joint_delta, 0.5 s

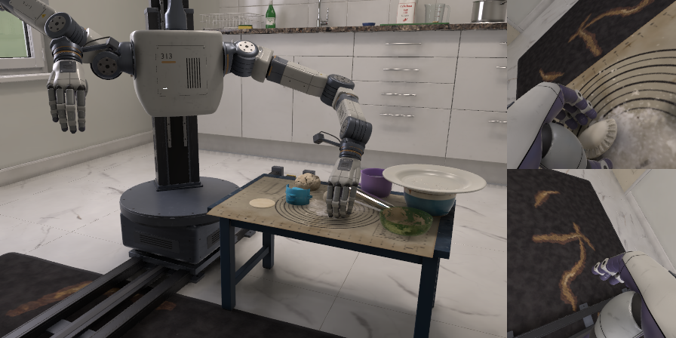R joints -19 128 17 125 81 -42 64, 496 -293 277, 0 0 -100, 100 0 0, 96, tips 15 -12 123, 21 106 124, 4 106 125, -13 107 122, -28 104 102. L joints 50 62 -66 86 92 -44 -32, 569 331 19, -1 0 -100, -72 70 0, 53, tips 15 -13 124, 21 -81 126, 4 -80 125, -12 -81 122, -27 -83 109. Torso joints 250. Camera 1527 -219 437, -91 30 -27, 31 95 0

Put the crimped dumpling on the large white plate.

L498498500497500502497468t500486500i500518500m500517500r500517500l500516500
